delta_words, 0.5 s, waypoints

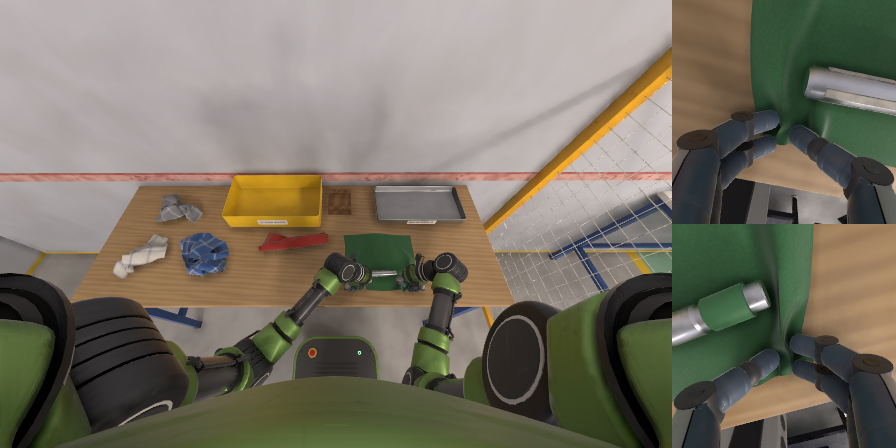R 278 866 258, 2 100 0, 97 -2 -22, 9, tips 0 -13 144, 12 14 145, -12 13 145. L 79 866 256, -1 100 0, 99 1 14, 9, tips 0 13 144, 12 -13 145, -12 -13 145. Base. Head 0 58. Camera 882, 0 85 53, 100 0 0

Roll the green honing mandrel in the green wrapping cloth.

R left 4 down 3 tipaway 0 close 9t500520491i500484494m500484494 L right 4 down 3 tipaway 0 close 9t500483492i500514495m500513495
